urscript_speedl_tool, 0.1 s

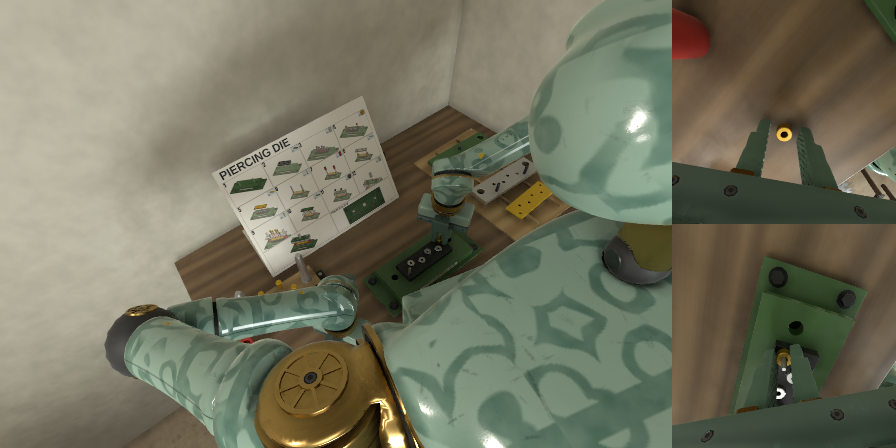R 168 727 495, 0 100 0, 90 0 -43, 15. L -69 771 262, 0 100 0, 90 0 -43, 30. Base. Camera 779, -9 79 61, 99 12 0

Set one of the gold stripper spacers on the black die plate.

speedl(in_tool([0.000, 0.000, 0.000, 0.00, 0.00, 0.00]), a=5) # right
rq_move(195) # right
speedl(in_tool([0.000, 0.000, 0.000, 0.00, 0.00, 0.00]), a=5) # left
rq_move(255) # left
set_base([0.000, 0.000, 0.00])
